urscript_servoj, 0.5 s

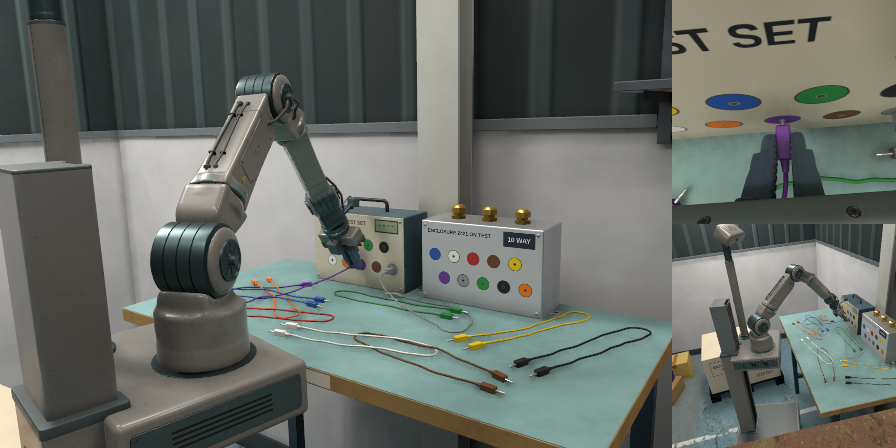R joints -33 44 -3 94 -40 14 56, 652 303 70, 54 10 -84, 20 -98 1, 11. Torso joints 573. Base. Camera -335 -818 450, 63 76 -18, 77 -64 -4
servoj([-0.5734, 0.7696, -0.0579, 1.6429, -0.6909, 0.2373, 0.9797])
rq_move(230)
set_torso([0.573])
set_base([0.000, 0.000, 0.0000])

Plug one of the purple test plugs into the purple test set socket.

servoj([-0.5658, 0.7988, -0.0652, 1.5913, -0.6975, 0.2170, 0.9760])
rq_move(255)
set_base([0.000, 0.000, -0.0008])
